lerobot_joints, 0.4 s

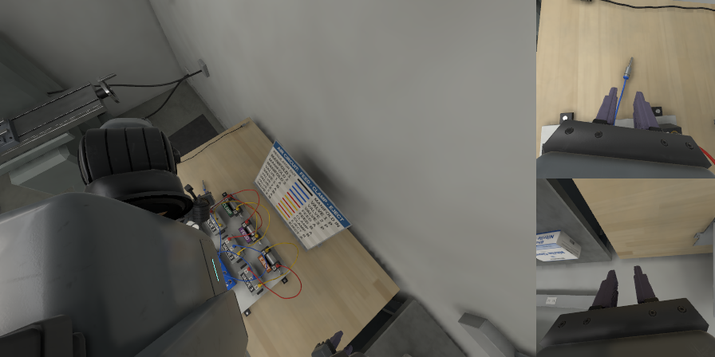R joints -49 22 -5 130 7 -38 4, 299 -277 216, 68 1 -73, -18 97 -16, 31. L joints -24 51 -77 102 71 -74 -67, -5 403 71, -2 58 -82, 100 5 1, 31. Torso joints 738. Base. Head 68 69. Camera 181 51 965, 14 33 -93, 93 -37 0
{"right_j1.pos": -49.1, "right_j2.pos": 22.4, "right_j3.pos": -5.1, "right_j4.pos": 129.9, "right_j5.pos": 7.0, "right_j6.pos": -37.6, "right_j7.pos": 4.2, "right_grip.pos": 33, "left_j1.pos": -24.2, "left_j2.pos": 50.7, "left_j3.pos": -76.6, "left_j4.pos": 102.0, "left_j5.pos": 71.5, "left_j6.pos": -74.3, "left_j7.pos": -67.2, "left_grip.pos": 33, "t1.pos": 737.6, "forward.pos": 0.0, "left.pos": 0.0, "turn_left.pos": 0.0, "pan.pos": 68.0, "tilt.pos": 68.8}

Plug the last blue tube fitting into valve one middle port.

{"right_j1.pos": -49.1, "right_j2.pos": 22.4, "right_j3.pos": -5.1, "right_j4.pos": 129.9, "right_j5.pos": 7.0, "right_j6.pos": -37.6, "right_j7.pos": 4.2, "right_grip.pos": 33, "left_j1.pos": -27.0, "left_j2.pos": 50.7, "left_j3.pos": -71.6, "left_j4.pos": 100.9, "left_j5.pos": 63.4, "left_j6.pos": -72.7, "left_j7.pos": -62.4, "left_grip.pos": 33, "t1.pos": 737.5, "forward.pos": 0.0, "left.pos": 0.2, "turn_left.pos": 0.0, "pan.pos": 67.9, "tilt.pos": 68.8}
